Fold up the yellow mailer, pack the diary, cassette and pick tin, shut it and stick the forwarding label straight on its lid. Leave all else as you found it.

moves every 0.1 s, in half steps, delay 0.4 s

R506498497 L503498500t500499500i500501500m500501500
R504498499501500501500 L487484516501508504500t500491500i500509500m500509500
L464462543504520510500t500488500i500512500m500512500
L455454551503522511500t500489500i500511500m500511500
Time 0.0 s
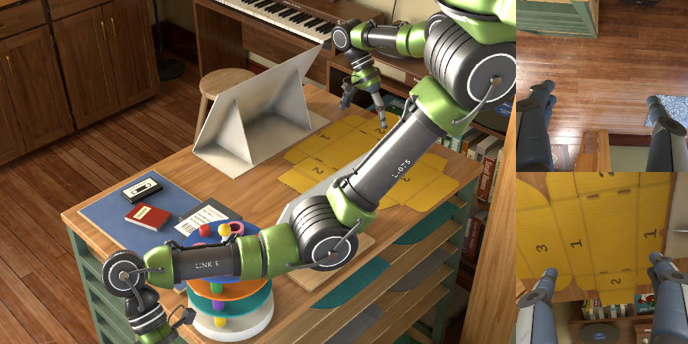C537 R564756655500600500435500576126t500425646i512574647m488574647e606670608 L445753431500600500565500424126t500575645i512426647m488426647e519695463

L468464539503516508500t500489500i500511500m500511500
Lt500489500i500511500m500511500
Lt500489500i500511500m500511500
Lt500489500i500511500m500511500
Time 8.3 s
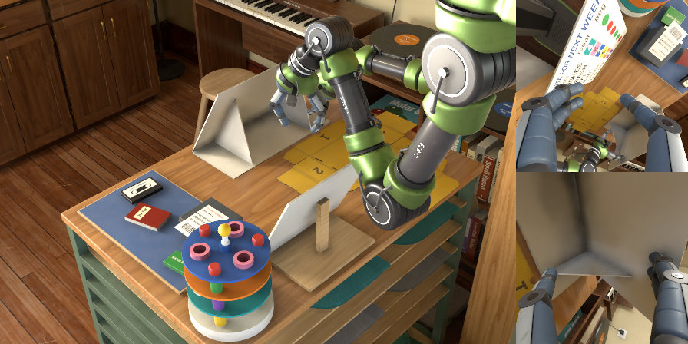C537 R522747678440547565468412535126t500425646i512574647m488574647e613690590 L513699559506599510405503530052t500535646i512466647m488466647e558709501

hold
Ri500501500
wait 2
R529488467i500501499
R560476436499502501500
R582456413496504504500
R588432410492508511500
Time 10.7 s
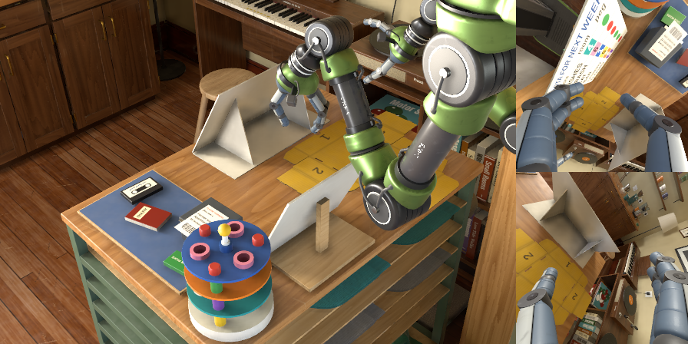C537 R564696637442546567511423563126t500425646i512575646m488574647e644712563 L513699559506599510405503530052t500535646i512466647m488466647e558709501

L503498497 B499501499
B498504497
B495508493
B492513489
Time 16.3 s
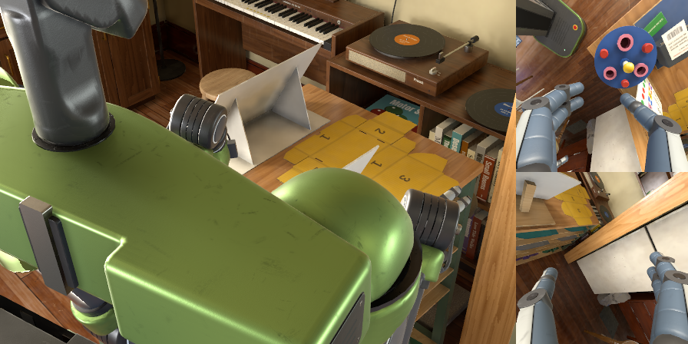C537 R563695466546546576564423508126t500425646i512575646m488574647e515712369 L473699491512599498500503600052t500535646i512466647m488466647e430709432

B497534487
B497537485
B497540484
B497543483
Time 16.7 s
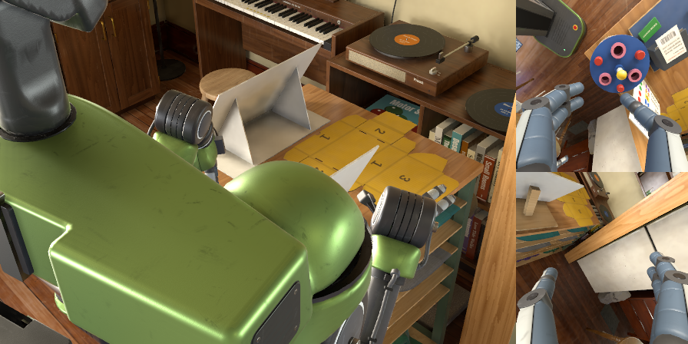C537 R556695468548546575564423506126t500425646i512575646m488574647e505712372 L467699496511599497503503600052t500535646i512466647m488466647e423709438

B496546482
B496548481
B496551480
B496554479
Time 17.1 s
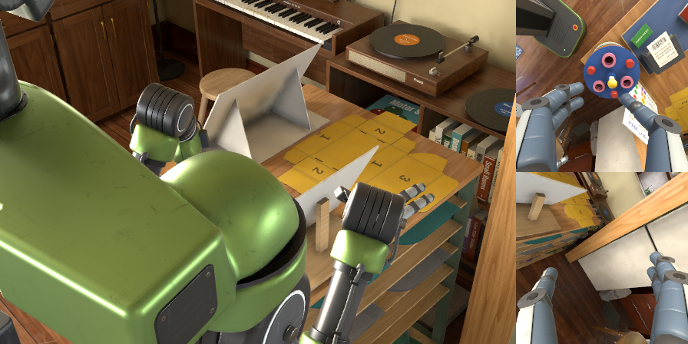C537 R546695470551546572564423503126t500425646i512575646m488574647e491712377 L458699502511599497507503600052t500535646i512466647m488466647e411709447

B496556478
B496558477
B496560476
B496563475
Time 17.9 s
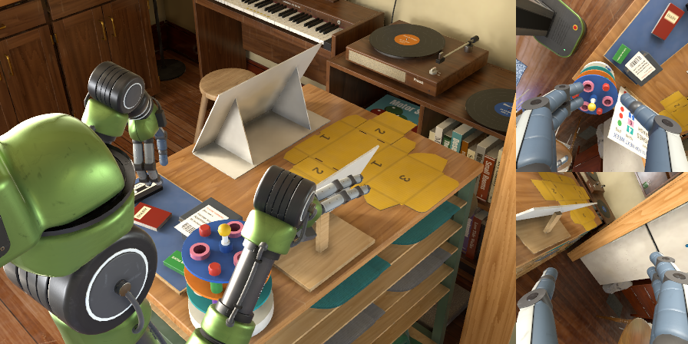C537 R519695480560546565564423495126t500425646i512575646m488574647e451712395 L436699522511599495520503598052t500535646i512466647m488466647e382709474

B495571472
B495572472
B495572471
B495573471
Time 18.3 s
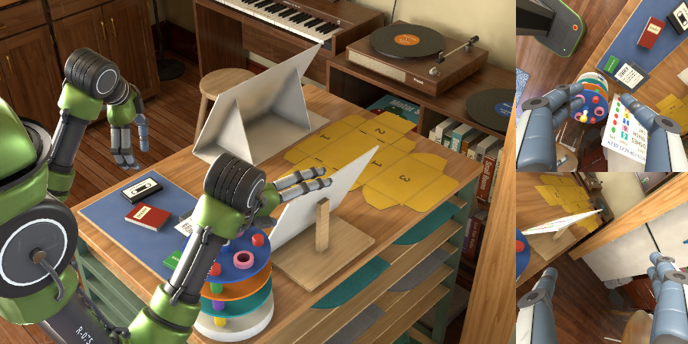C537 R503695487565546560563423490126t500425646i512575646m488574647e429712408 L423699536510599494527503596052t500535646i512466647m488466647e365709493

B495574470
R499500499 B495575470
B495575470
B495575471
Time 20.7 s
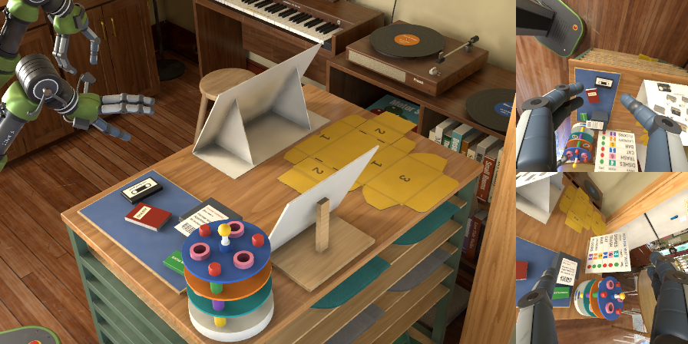C537 R420695561586546522551423461126t500425646i512575646m488574647e318712526 L374699642506599490570503571052t500535646i512466647m488466647e302709630

B497542483
B497539485
B497536486
B497533487
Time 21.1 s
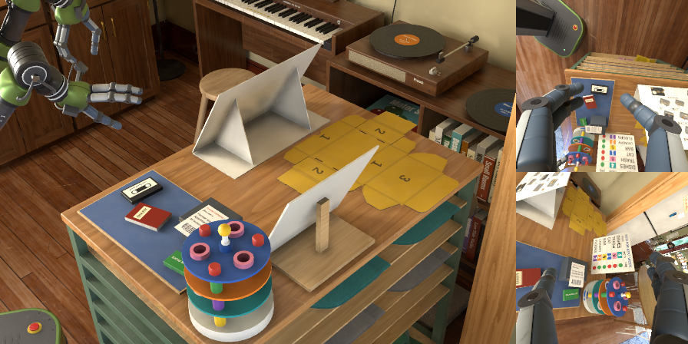C537 R413695572587546517549423458126t500425646i512575646m488574647e309712542 L372699656506599489574503567052t500535646i512466647m488466647e300709648

B497530488
B498526490
B498523491
B498520492
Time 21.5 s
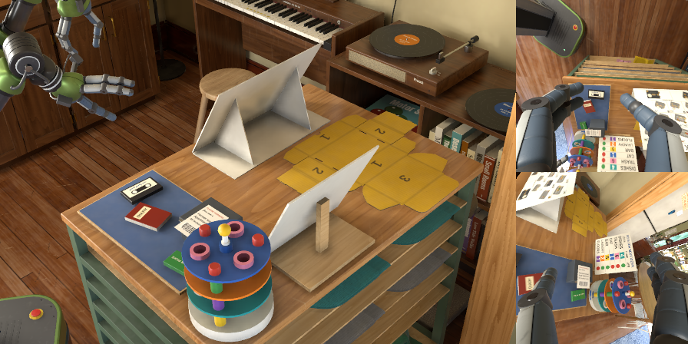C537 R408695581588546513547423456126t500425646i512575646m488574647e303712555 L371699666505599489577503564052t500535646i512466647m488466647e298709661

B499517493
B499513495
B499509496
B499505498
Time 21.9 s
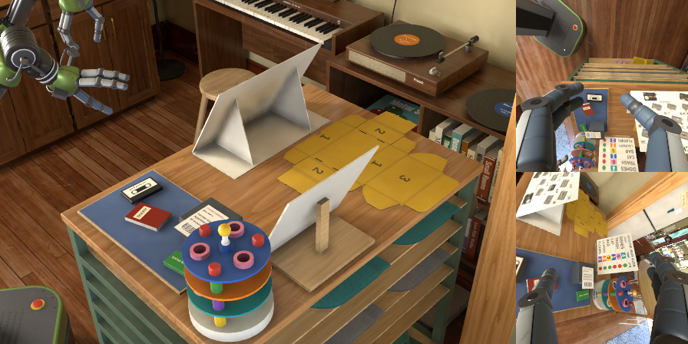C537 R405695587588546510545423455126t500425646i512575646m488574647e299712564 L370699674505599489579503561052t500535646i512466647m488466647e297709670

hold
hold
hold
hold
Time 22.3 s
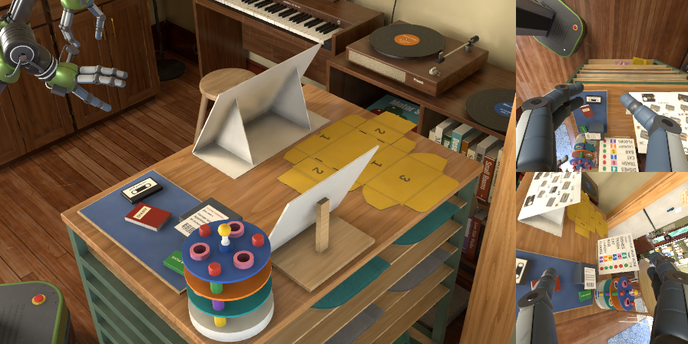C537 R404695590588546509545423454126t500425646i512575646m488574647e298712568 L370699677505599489580503560052t500535646i512466647m488466647e297709674

hold
hold
hold
B501502498
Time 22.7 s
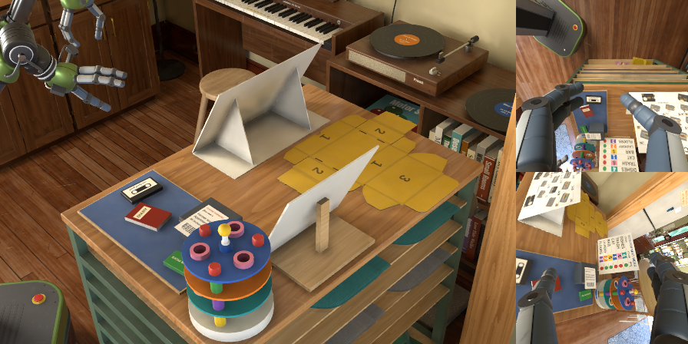C537 R404695589588546509545423454126t500425646i512575646m488574647e298712568 L370699676505599489580503560052t500535646i512466647m488466647e297709674

B503506496
B505511493
B506516490
B508520486
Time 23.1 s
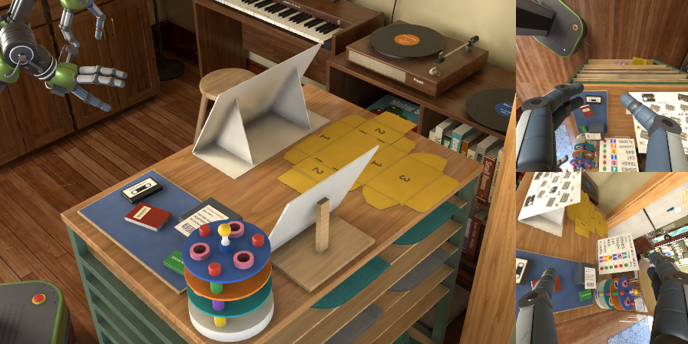C537 R404695590588546509545423454126t500425646i512575646m488574647e298712568 L370699677505599489580503560052t500535646i512466647m488466647e297709674

B511524483
B513529481
B514533478
B516536475
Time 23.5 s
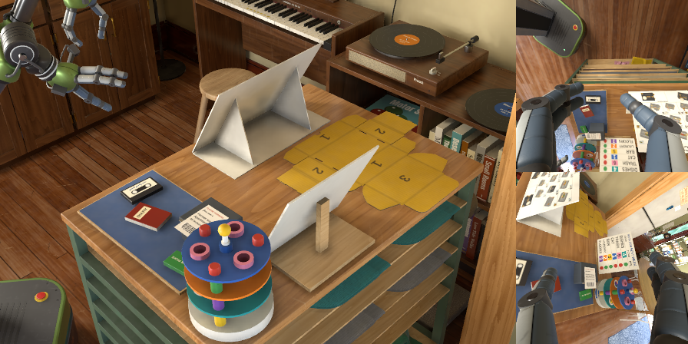C537 R405695591588546507544423453126t500425646i512575646m488574647e298712573 L373699678505599489581503558052t500535646i512466647m488466647e301709679

B518540473
B519544471
B521547468
B523550465
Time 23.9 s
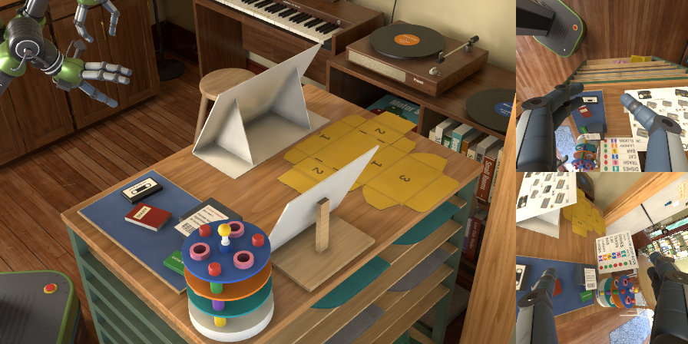C537 R407695595589546501541423450126t500425646i512575646m488574647e300712584 L381699684504599489585503553052t500535646i512466647m488466647e310709689

B524553463
B525556462
B527559460
B529561458
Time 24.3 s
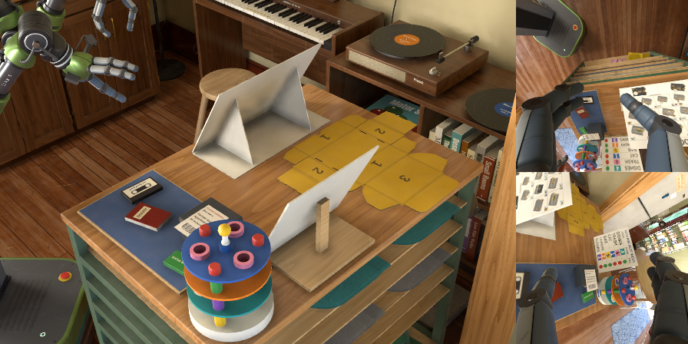C537 R412695601589546493536423447126t500425646i512575646m488574647e304712600 L393699692503599489589503545052t500535646i512466647m488466647e324709704

B529563457
B530565456
B531566454
B532567453
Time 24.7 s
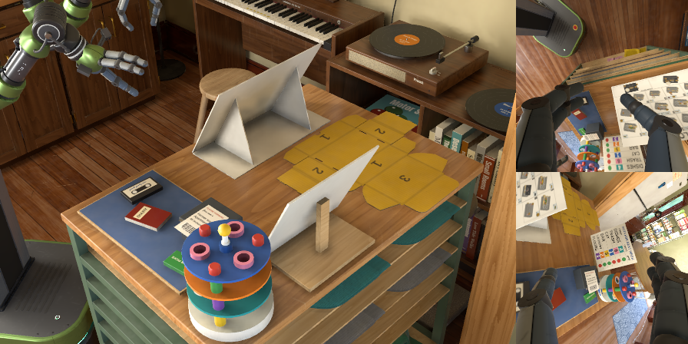C537 R418695607587546483529423443126t500425646i512575646m488574647e311712619 L410699700502599488594503535052t500535646i512466647m488466647e343709720

B531568453
B532569453
B532569452
B533570452
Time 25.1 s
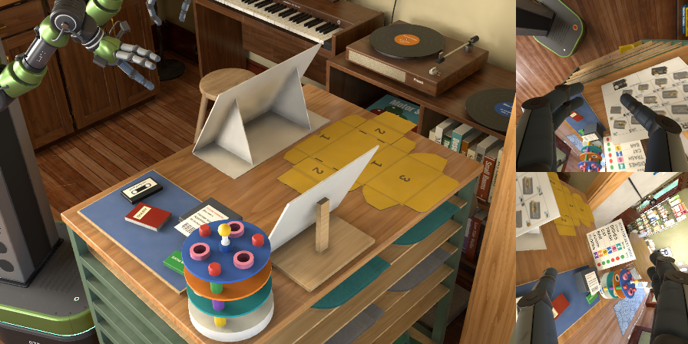C537 R426695614584546472522423440126t500425646i512575646m488574647e322712640 L431699707500599488598503522052t500535646i512466647m488466647e367709736

B532570453
B532569453
B531567453
B531567454
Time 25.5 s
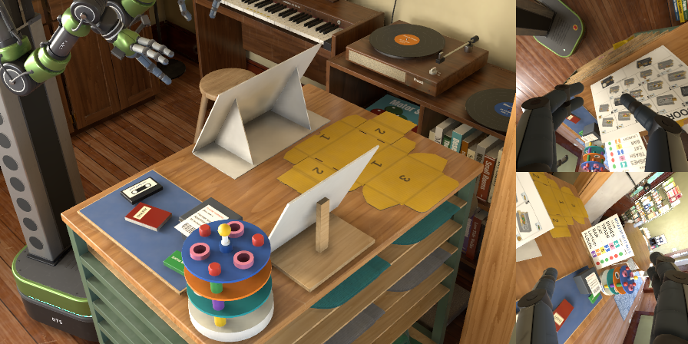C537 R435695620579546460513423437126t500425646i512575646m488574647e336712660 L453699711498599488600503508052t500535646i512466647m488466647e394709749

B531566455
B530564456
B529561457
B527560459
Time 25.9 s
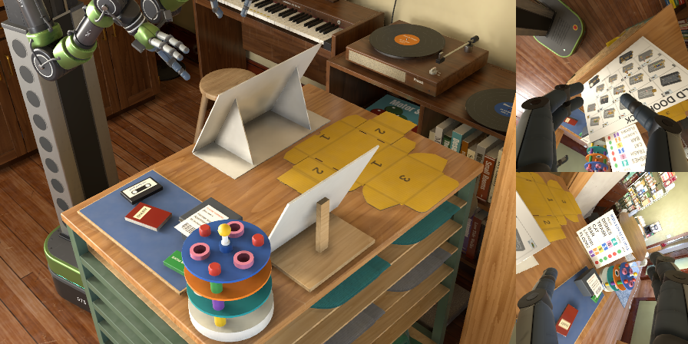C537 R445695624573546449504423436126t500425646i512575646m488574647e352712678 L476699712497599488600503494052t500535646i512466647m488466647e422709758

B526558461
B525555463
B524552464
B522549466
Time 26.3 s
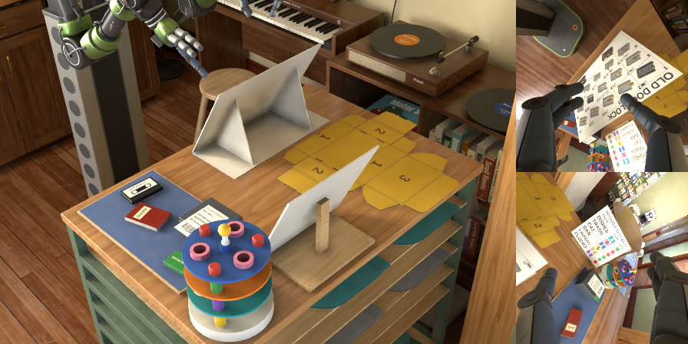C537 R455695627566546440496423436126t500425646i512575646m488574647e370712692 L497699710495599489598503481052t500535646i512466647m488466647e449709762

B520545469
B519542472
B517538474
B515535476
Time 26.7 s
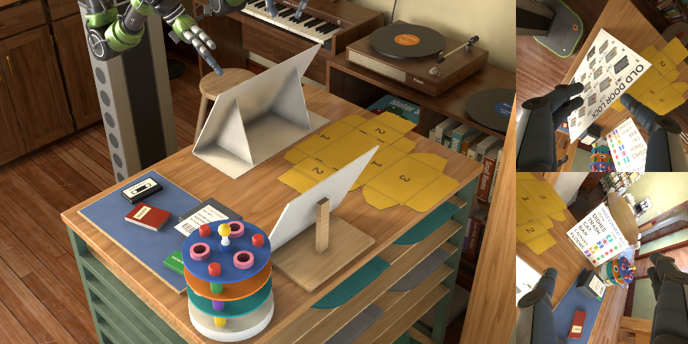C537 R464695628559546433489423437126t500425646i512575646m488574647e385712702 L515699706494599490595503470052t500535646i512466647m488466647e472709763

B513530479
B512526482
B510522485
B507518488
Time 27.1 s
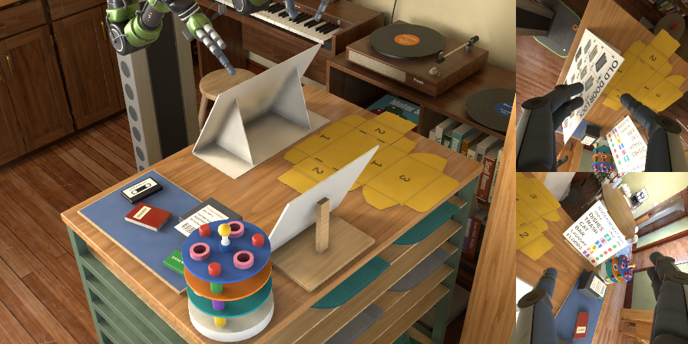C537 R470695628553546429484423438126t500425646i512575646m488574647e398712708 L528699702493599490593503463052t500535646i512466647m488466647e489709763

B505514491
B504509494
hold
hold
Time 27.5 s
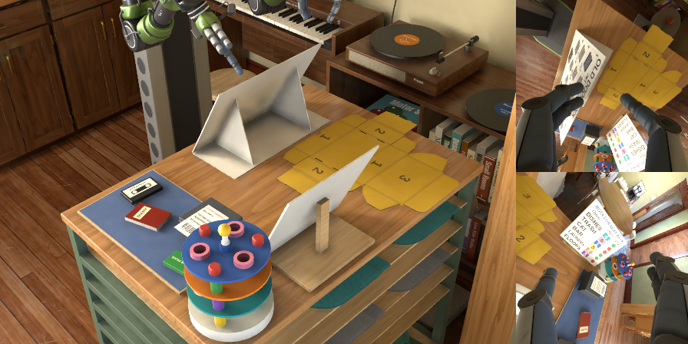C537 R474695628549546426480423439126t500425646i512575646m488574647e405712712 L535699699493599491591503458052t500535646i512466647m488466647e499709761

hold
hold
hold
hold
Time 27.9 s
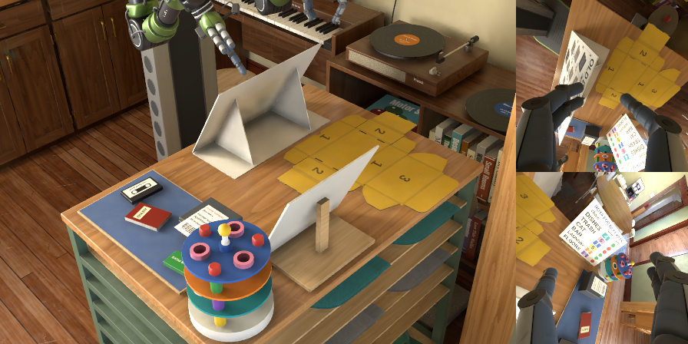C537 R476695628548546425480423439126t500425646i512575646m488574647e407712712 L538699698492599491590503457052t500535646i512466647m488466647e501709761

R484500465506510489500 L477508475503510503500t500498500i500502500m500502500
R464502428514520477500 L450518445506518506500t500497499
R439512402524528470500 L427524420509526508500t500490498i500508499m500508499
R424524398529530467500 L416528409510528510500t500497499i500503499m500503499
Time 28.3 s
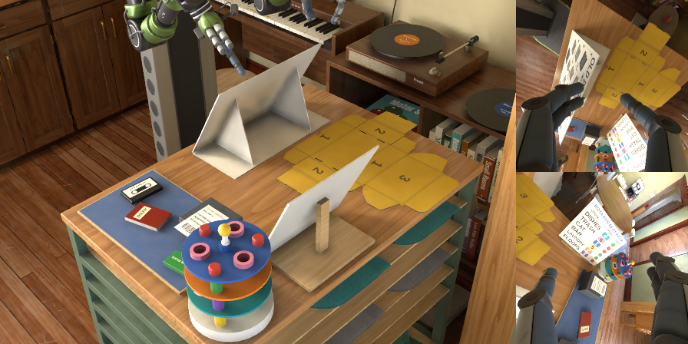C537 R475695628548546425479423439126t500425646i512575646m488574647e407712712 L537699698493599491590503457052t500535646i512466647m488466647e501709761

R408540411534530469500 L414528408510530510500t500491498i500508498m500508498
R403552428536530471500 L414528410509530511500t500502501i500499500m500499500
R398564450539528474500 L417528413509530511500i500498501m500498501
R398574470542526477500 L418530417509528511500
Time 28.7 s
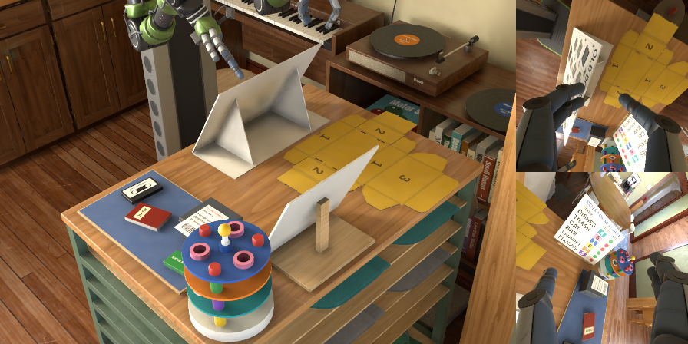C537 R470696617546547424465431436126t500425646i512575646m488574647e406711707 L530702690489599495585507448042t500529645i512470646m488470646e499708756

R401582490544524478500 L426538433507524510500
R404588504545522480500 L433548454506520508500
R410592524546520481500 L446556484
R416594538546518481500 L460558506
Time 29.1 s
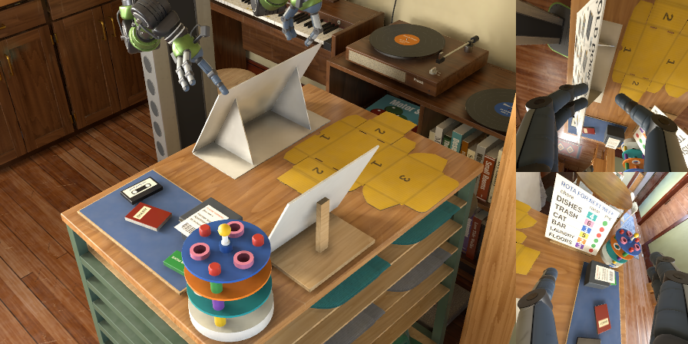C537 R454705605542555428445452431126t500425646i512575646m488574647e401711705 L516707675483598503575515436041t500530645i512471646m488471646e497704748

R426594556545516483500 L475544514
R437588562544512484500
R457564550531508488500
hold
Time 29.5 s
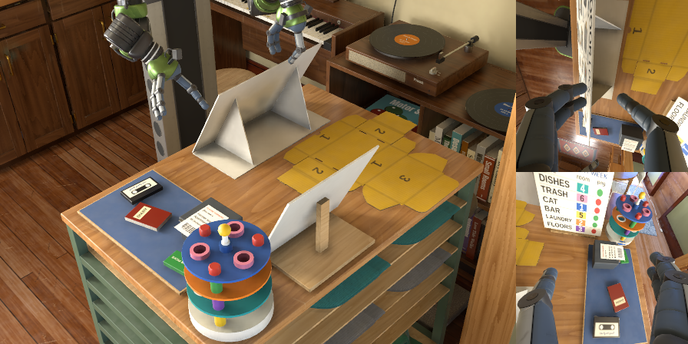C537 R439720606541568439433477430126t500425646i512575646m488574647e396712708 L506715667480598509567521429043t500530645i512470647m488470647e494704747

hold
hold
hold
hold
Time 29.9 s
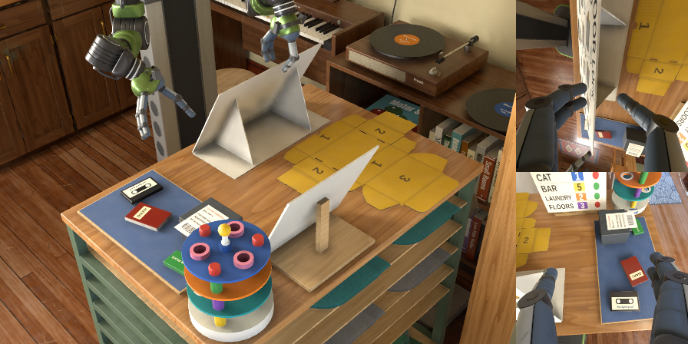C537 R429733614544576452427499432126t500425646i512575646m488574647e394713713 L503719669479597509567520429043t500530645i512470647m488470647e493706750

hold
L501498504
L503498506
hold
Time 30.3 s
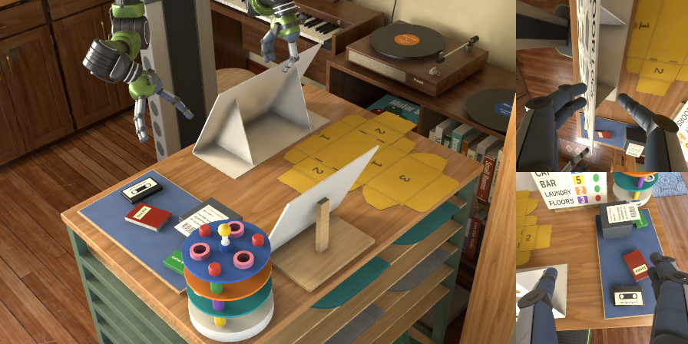C537 R429734615544577453427500432126t500425646i512575646m488574647e394713713 L503719669479597509567521429043t500530645i512470647m488470647e493706750

hold
hold
hold
L494514509t500495500i500505500m500505500
L486528514
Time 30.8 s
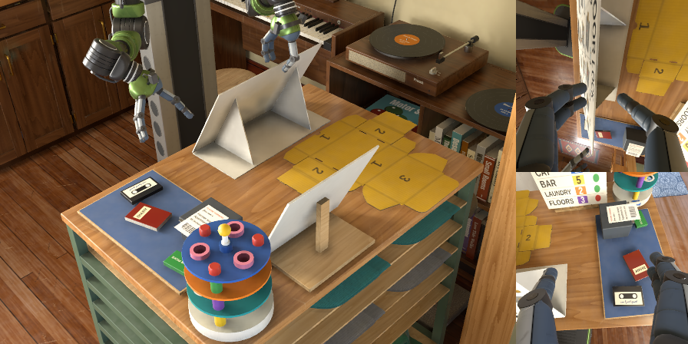C537 R429734615544577453427500432126t500425646i512575646m488574647e394713713 L504719669479597509567521429043t500530645i512470647m488470647e493706750

L482540519t500495500i500505500m500505500
L480544520t500495500i500505500m500505500
L479546521t500495500i500505500m500505500
L480544520t500495500i500505500m500505500
L485532516t500495500i500505500m500505500
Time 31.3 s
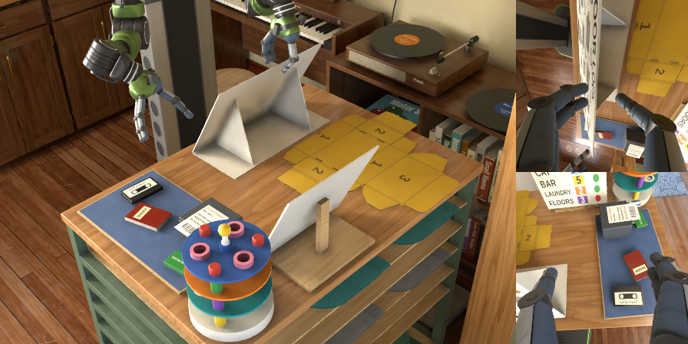C537 R429734615544577453427500432126t500425646i512575646m488574647e394713713 L502722670479597509567521429035t500526645i512474647m488474647e492707753

Lt500495500i500505500m500505500
Lt500495500i500505500m500505500
Lt500495500i500505500m500505500
Lt500495500i500505500m500505500
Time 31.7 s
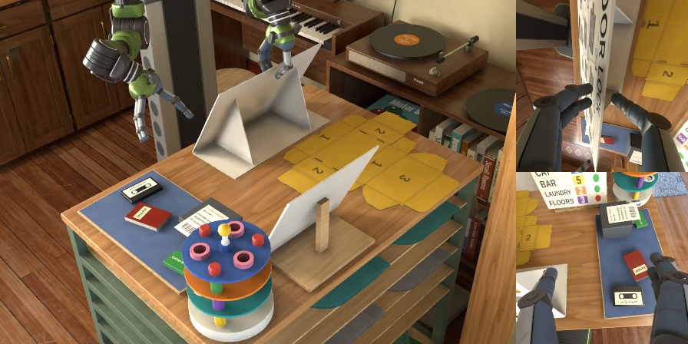C537 R429734615544577453427500432126t500425646i512575646m488574647e394713713 L499729673479597509567521429023t500521645i512480647m488480647e491709758

Lt500495500i500505500m500505500
Lt500495500i500501500m500505500
Lt500495500m500501500
Lt500495500
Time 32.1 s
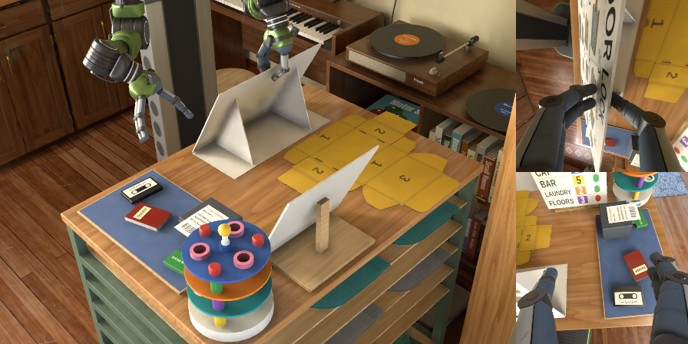C537 R429734615544577453427500432126t500425646i512575646m488574647e394713713 L498730673479597509567520429011t500514645i512486647m488486647e490709759

Lt500499499i500503499m500503499
Lt500495497i500507497m500508497
L499498504t500490494i500512495m500512495
L490490513t500487493i500512495m500513495
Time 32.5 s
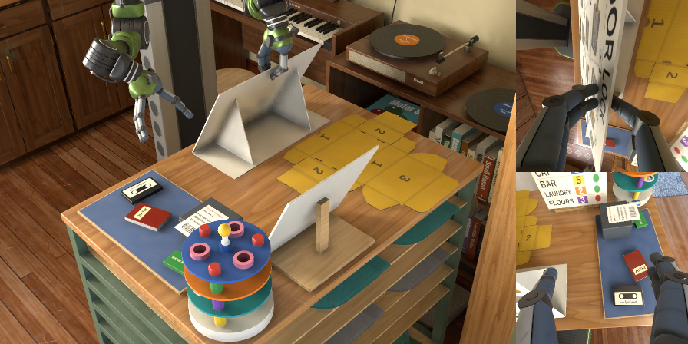C537 R428734615544576453427500432126t500425646i512575646m488574647e394713713 L498730673479597509567521429004t500508645i512487647m488488647e490709759

L480482523t500487493m500511495
L475474531i500510496
L471470536
L469468537
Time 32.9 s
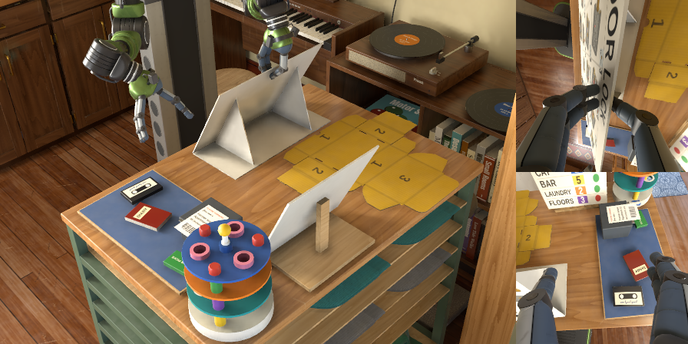C537 R429734615544577453427500432126t500425646i512575646m488574647e394713713 L498730673479597509567521429000t500507644i512490646m488491646e490709759

L469468534
L471466533
L473462530
L479456524
